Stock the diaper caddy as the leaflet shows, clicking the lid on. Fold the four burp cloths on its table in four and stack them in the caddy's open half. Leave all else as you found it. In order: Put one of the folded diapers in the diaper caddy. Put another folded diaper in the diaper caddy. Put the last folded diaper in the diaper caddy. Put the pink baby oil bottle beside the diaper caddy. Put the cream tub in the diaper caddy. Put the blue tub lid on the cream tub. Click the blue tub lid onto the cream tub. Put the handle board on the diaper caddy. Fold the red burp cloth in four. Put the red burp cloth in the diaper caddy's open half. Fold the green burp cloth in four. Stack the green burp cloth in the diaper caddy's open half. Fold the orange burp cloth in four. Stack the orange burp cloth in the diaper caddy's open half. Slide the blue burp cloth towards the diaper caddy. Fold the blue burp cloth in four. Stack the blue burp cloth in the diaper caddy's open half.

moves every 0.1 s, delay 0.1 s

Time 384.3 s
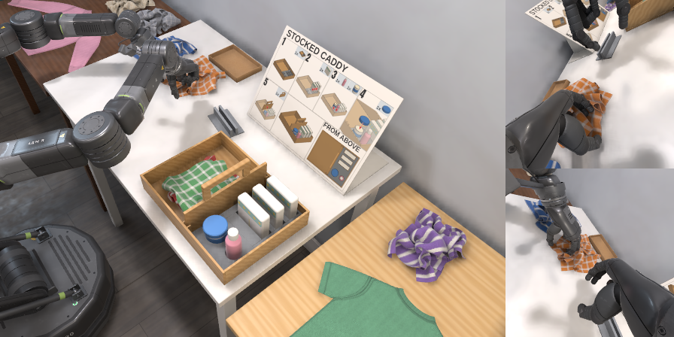C549 R447715515500600500535500594047t515516624i524578625m506578625r490540566l479539560e420670416 L431736553506600499402506518046t514483624i523423625m506423626r490459566l479461559e327691556

L500500499
L500500499500500502500
L500500499500500502500
L500500499500500502500
L500500499
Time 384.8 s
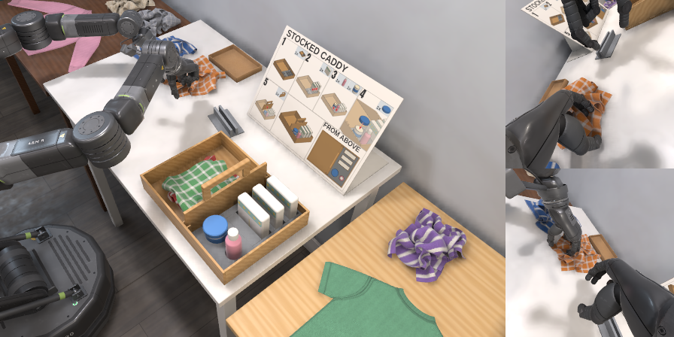C549 R447715515500600500535500594047t515516624i524578625m506578625r490540566l479539560e420670416 L431736553503600499402503518046t514483624i523423625m506423625r490459566l479461559e328691554

L499500499500500501500t501500500
L499500499
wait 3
Lt500498501i500502501m500503500
Lt500495500i500504500m500505500
Li500505500m500505500
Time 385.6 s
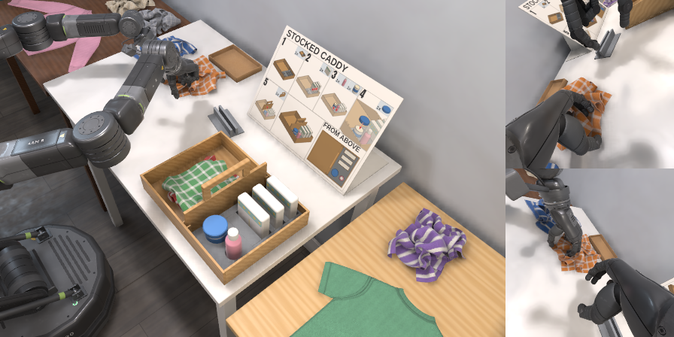C549 R447715515500600500535500594047t515516624i524578625m506578625r490540566l479539560e420670416 L432736552502600499402502518045t515484624i523423625m506423625r490459566l479461559e330691553

Lt500495500i500506500m500505500
Lt500496500i500505500m500505500
Lt500496500i500505500m500505500
Lt500495500i500506500m500505500
Li500505500m500505500
